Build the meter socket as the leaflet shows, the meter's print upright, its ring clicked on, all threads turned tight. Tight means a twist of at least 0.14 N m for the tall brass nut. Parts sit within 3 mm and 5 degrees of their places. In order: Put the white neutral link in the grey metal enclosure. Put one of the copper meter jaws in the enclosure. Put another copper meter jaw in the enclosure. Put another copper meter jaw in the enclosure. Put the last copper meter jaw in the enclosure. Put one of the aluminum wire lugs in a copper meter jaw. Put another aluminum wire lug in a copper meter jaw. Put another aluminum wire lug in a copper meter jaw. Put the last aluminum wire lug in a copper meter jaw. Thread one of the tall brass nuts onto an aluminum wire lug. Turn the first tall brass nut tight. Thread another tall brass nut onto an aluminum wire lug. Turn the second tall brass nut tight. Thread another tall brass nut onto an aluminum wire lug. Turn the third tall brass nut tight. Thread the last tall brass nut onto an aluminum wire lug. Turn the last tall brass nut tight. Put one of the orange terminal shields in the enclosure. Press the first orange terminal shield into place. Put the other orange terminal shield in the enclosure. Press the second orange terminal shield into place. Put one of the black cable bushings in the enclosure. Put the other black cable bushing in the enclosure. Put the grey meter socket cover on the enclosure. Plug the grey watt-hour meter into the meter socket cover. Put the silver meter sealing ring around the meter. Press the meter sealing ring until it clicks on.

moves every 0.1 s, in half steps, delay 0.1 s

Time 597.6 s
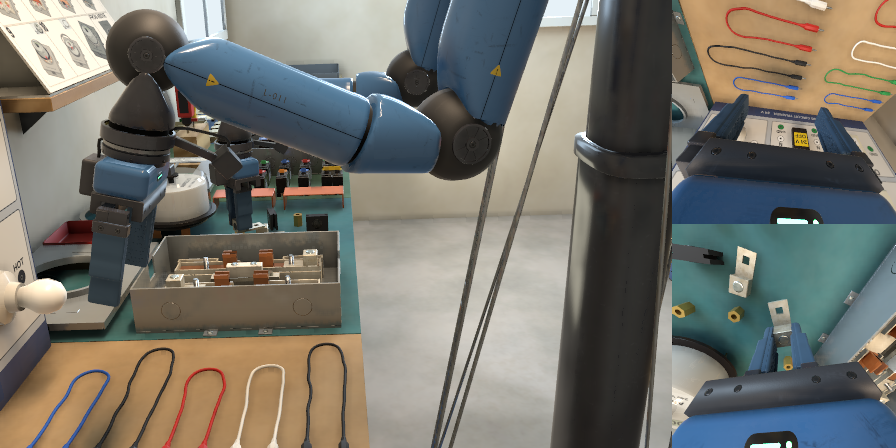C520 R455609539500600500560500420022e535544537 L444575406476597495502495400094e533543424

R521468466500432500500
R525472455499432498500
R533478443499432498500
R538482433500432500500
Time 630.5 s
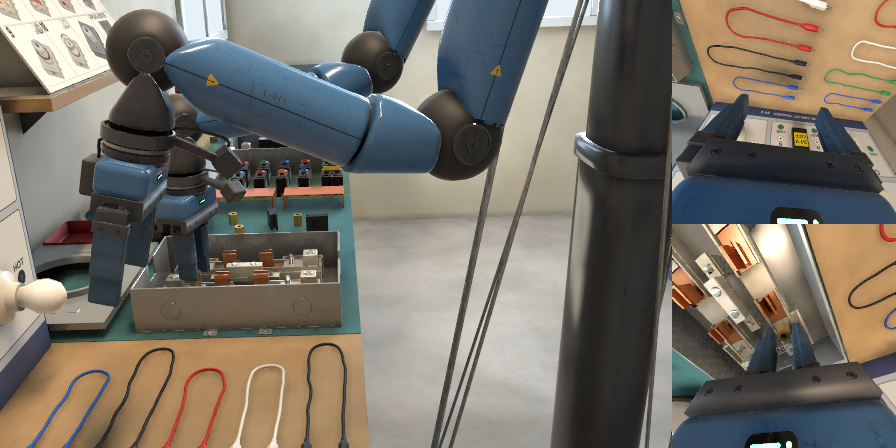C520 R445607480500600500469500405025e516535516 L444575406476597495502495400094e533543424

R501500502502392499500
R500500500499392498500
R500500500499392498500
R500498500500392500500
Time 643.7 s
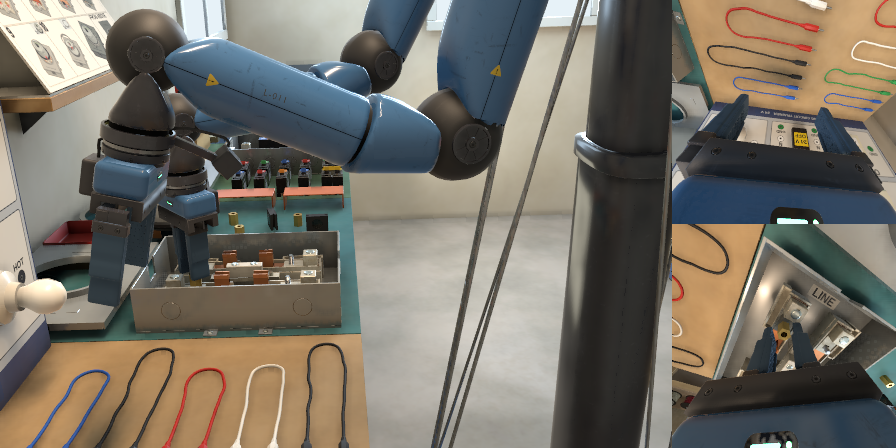C520 R445607480500600500436500577025e515534516 L444575406476597495502495400094e533543424

R500502500500456500500
R500500500500430500500
R500498500500408500500
R503500501500398500500
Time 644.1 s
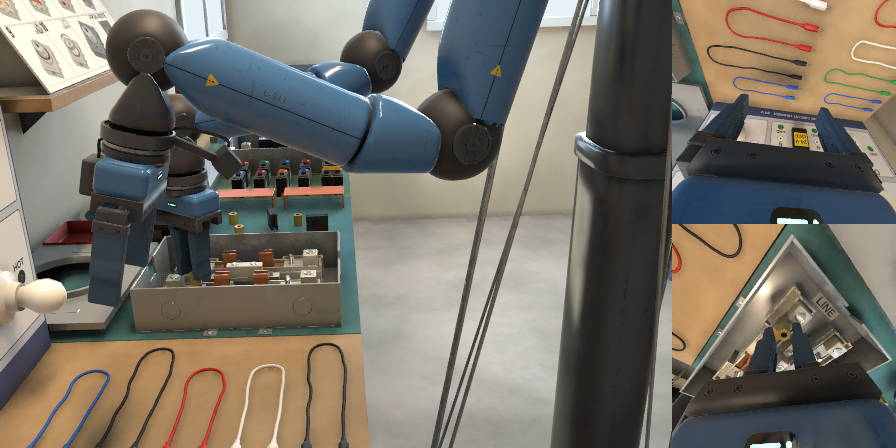C520 R445607480500600500416500554025e515534516 L444575406476597495502495400094e533543424

R502500499500396500500
R500500500500394500500
R500498500500394500500
R500498500500394500500
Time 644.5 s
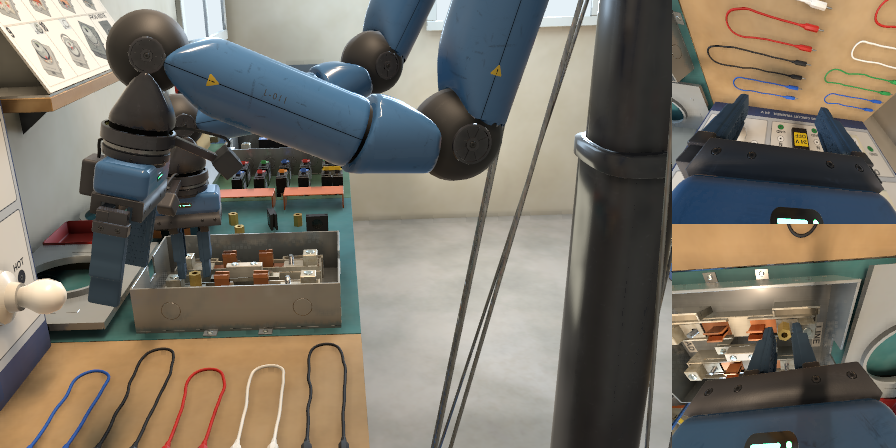C520 R446607480500600500403500477025e515535516 L444575406476597495502495400094e533543424

R500500500500394500500
R501500502502394499500
R501500502502394499500
R500500500499394498500
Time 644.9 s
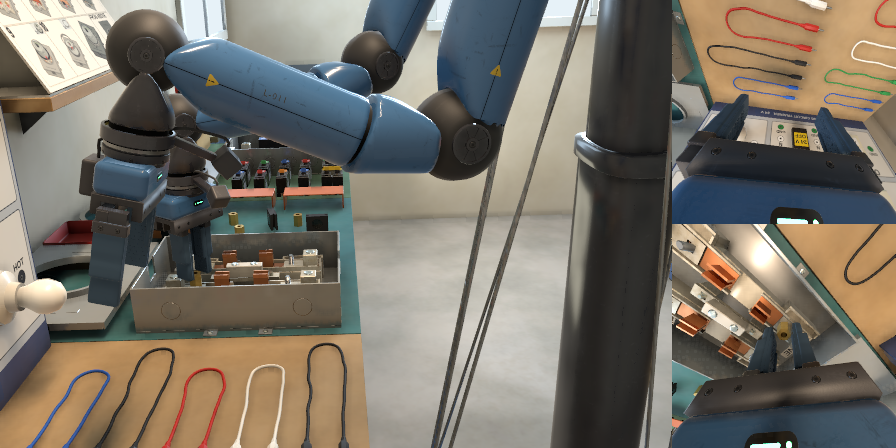C520 R445607480500600500450500413025e515535516 L444575406476597495502495400094e533543424

R500500500499394498500
R500498500500394500500
R500498500500394500500
R502500499500394500500
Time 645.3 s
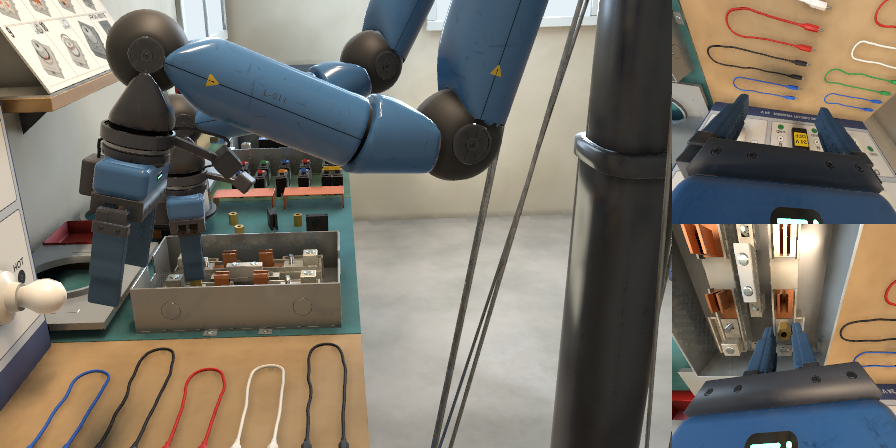C520 R445607480500600500529500404025e515535516 L444575406476597495502495400094e533543424

R502500499500394500500
R500498500500394500500
R500498500500394500500
R500500500500404500500
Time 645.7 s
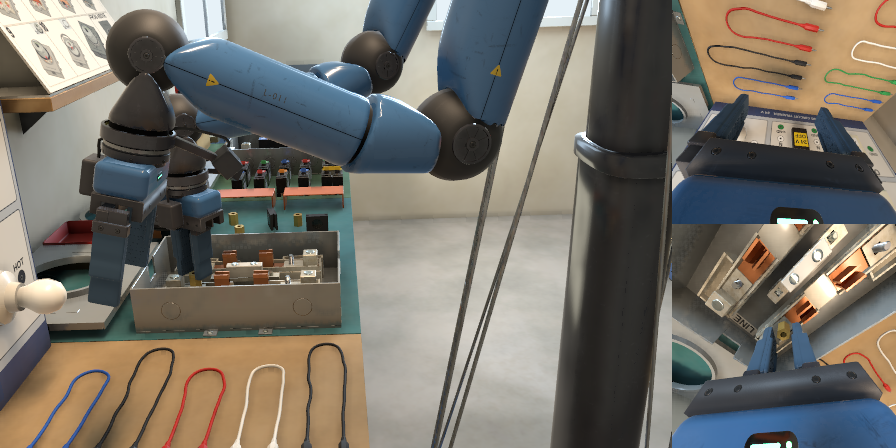C520 R446607480500600500589500455025e515535516 L444575406476597495502495400094e533543424

R500500500500418500500
R500500500500444500500
R500500500500474500500
hold
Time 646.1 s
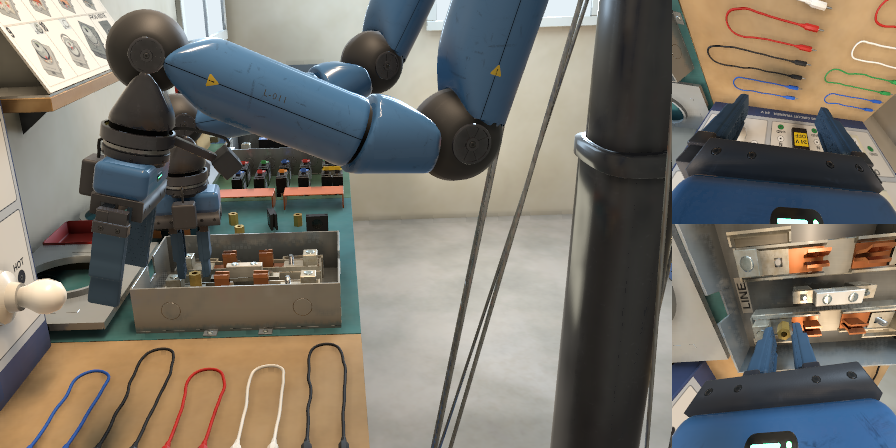C520 R445607480500600500599500514025e515535516 L444575406476597495502495400094e533543424

hold
R500498500500502500475
hold
hold
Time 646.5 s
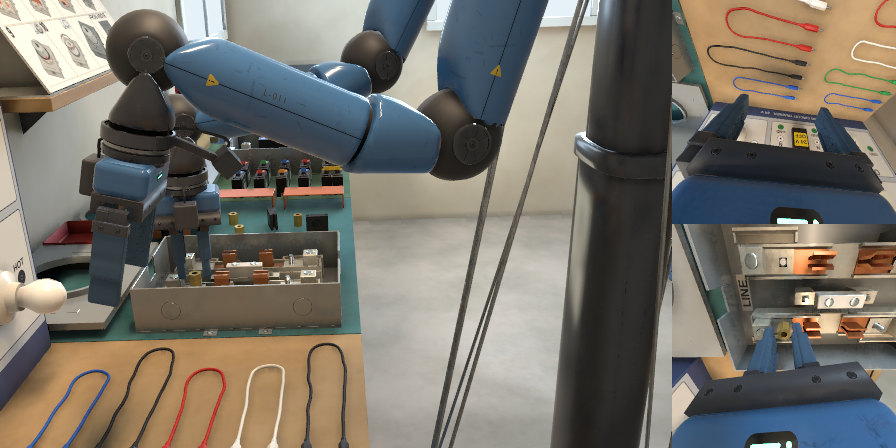C520 R445607480500600500598500517025e515535516 L444575406476597495502495400094e533543424

hold
hold
hold
R500500500500516500500
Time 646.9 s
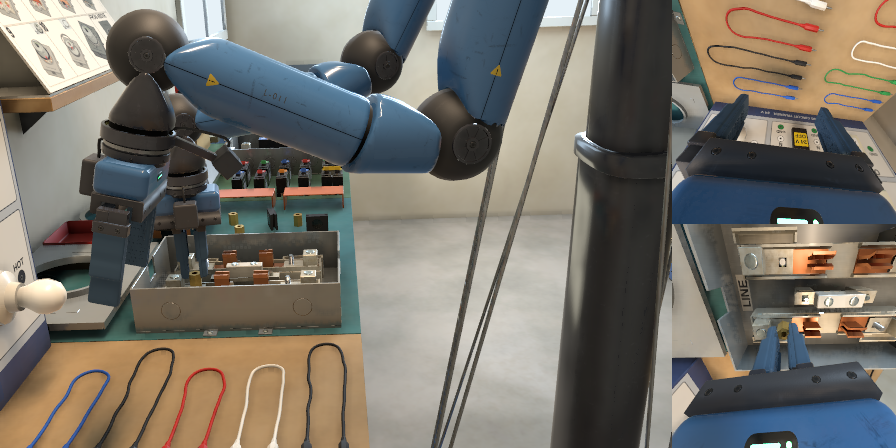C520 R445607480500600500599500517016e515535516 L444575406476597495502495400094e533543424

R500500500500544500500
R500500500500570500500
R500500500500592500500
R500500500500602500500
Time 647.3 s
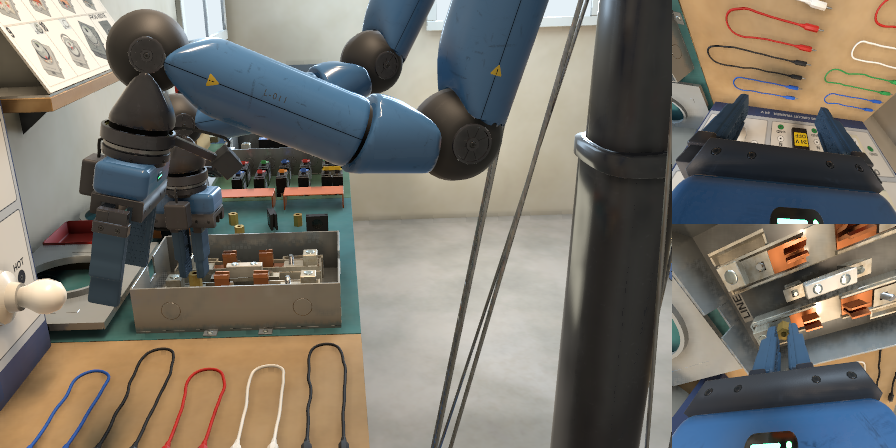C520 R445607480500600500599500486016e515534516 L444575406476597495502495400094e533543424

R500500500500606500500
R502500499500606500500
R502500499501606502500
R502500499500606500500
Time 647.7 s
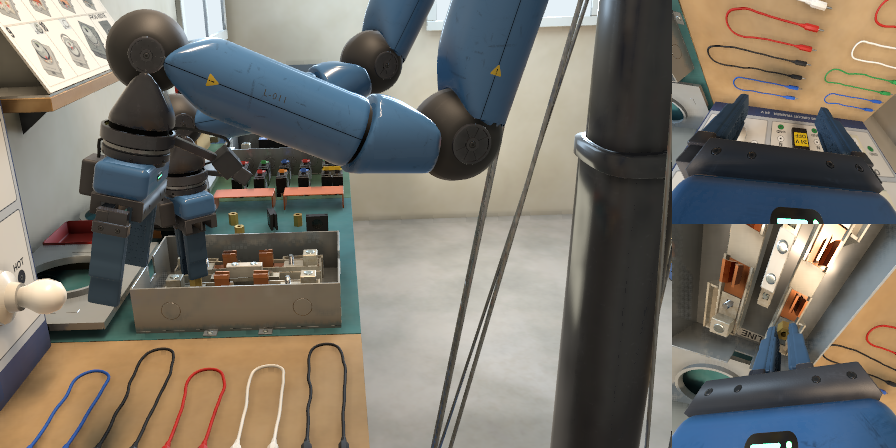C520 R445607480500600500559500419016e515534516 L444575406476597495502495400094e533543424

R502500499500606500500
R502498499500606500500
R502498499500606500500
R502498499500606500500
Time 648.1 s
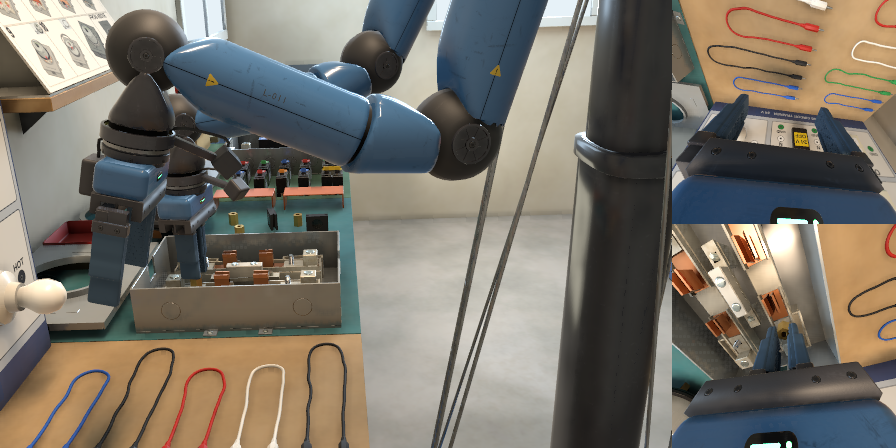C520 R445607480500600500481500402016e515535516 L444575406476597495502495400094e532543424

R502498499500606500500
R502498499500606500500
R502498499500606500500
R502498499500606500500
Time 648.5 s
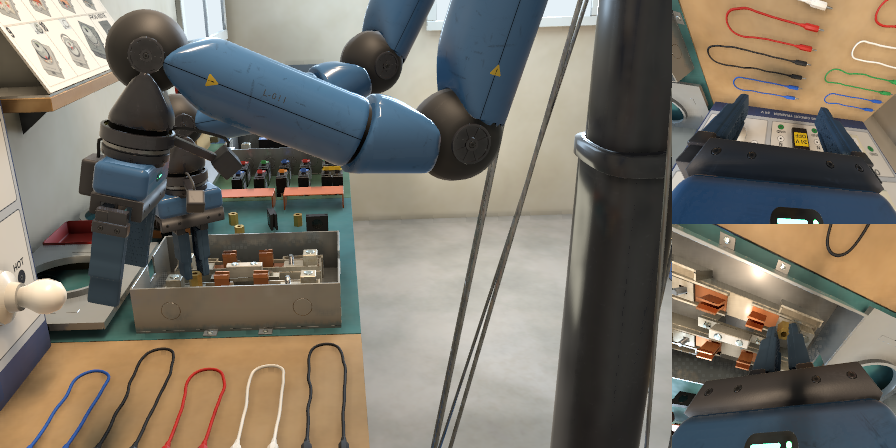C520 R445607480500600500411500455016e515535516 L444575406476597495502495400094e532543424

R502498499500606500500
R502498499500598500500
R502498499500584500500
R502498499500558500500
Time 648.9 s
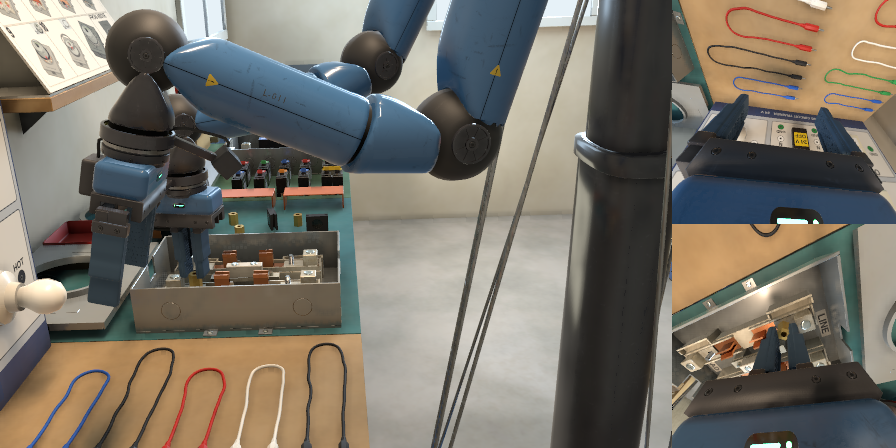C520 R445607480500600500404500528016e515535516 L444575406476597495502495400094e533543424

R500498500500528500500
hold
hold
R502498499500506500510
R502498499500506500509
